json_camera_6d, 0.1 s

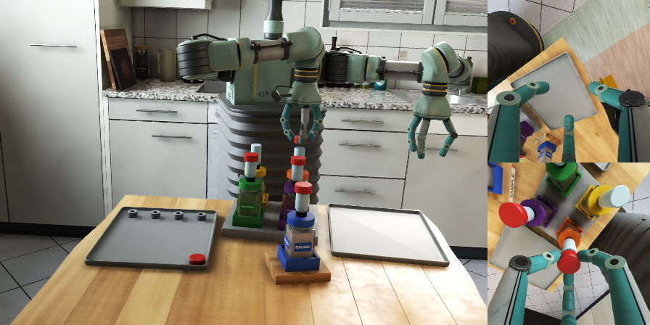R 152 -66 1283, -4 96 28, 1 -28 96, 30, tips 0 -23 146, 20 12 145, -20 11 145. L 489 -32 1297, -4 96 28, 100 6 -8, 69, tips 0 43 147, 37 -21 146, -37 -21 146. Base. Camera 525, 4 -96 -28
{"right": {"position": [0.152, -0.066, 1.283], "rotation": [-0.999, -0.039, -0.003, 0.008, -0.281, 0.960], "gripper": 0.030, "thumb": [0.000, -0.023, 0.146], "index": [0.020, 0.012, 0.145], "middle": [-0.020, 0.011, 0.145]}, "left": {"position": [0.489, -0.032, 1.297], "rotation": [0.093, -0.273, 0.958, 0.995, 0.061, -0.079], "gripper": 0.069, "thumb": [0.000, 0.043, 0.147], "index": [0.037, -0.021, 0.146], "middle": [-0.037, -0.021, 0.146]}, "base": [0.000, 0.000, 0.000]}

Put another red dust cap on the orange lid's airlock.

{"right": {"position": [0.151, -0.050, 1.288], "rotation": [-0.999, -0.039, -0.002, 0.009, -0.281, 0.960], "gripper": 0.014, "thumb": [0.000, -0.006, 0.138], "index": [-0.001, -0.001, 0.134], "middle": [0.001, -0.001, 0.134]}, "left": {"position": [0.489, -0.032, 1.297], "rotation": [0.093, -0.273, 0.958, 0.995, 0.059, -0.080], "gripper": 0.070, "thumb": [0.000, 0.043, 0.147], "index": [0.037, -0.022, 0.146], "middle": [-0.037, -0.021, 0.146]}, "base": [0.000, 0.000, 0.000]}
